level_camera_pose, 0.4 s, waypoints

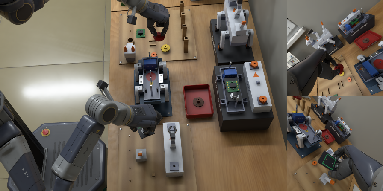R -70 1037 531, 0 100 0, 93 0 37, 44, tips 15 15 125, 23 73 125, 6 74 125, -10 41 59, -22 41 54. L -13 1012 895, 0 100 1, -100 0 -4, 2, tips 15 -35 125, 16 -58 126, 7 -45 63, -10 -42 56, -22 -41 51. Base. Camera 1181, -6 85 53, 100 7 0
R483759383500600500593500537044t500500500i500500500m500500500r500500500l500500500 L497753474500600501400500496002t500500500i500500500m500500500r500500500l500500500 B500500500

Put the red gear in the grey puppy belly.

R483759383500600500593500537029t500507500i500496499m500498499r500500501 L491749450500600500400500497000t501488496i502511496r500499499l500499500
